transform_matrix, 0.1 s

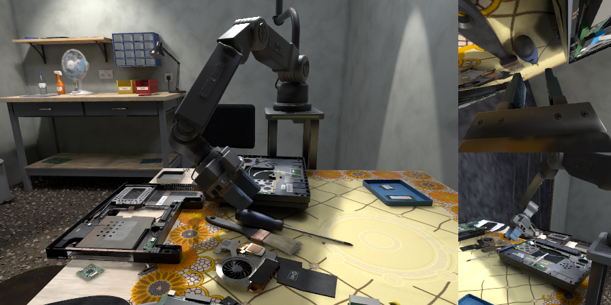R 142 491 788, -74 13 -66, -37 -90 24, 36. Camera 124 1058 1032, 9 -96 -25, -100 -9 -2
matrix: 0.561 -0.371 -0.740 0.142 -0.421 -0.898 0.130 0.491 -0.712 0.239 -0.660 0.788; gripper: 0.036

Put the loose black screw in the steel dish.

matrix: 0.561 -0.371 -0.740 0.149 -0.423 -0.897 0.129 0.490 -0.712 0.241 -0.660 0.805
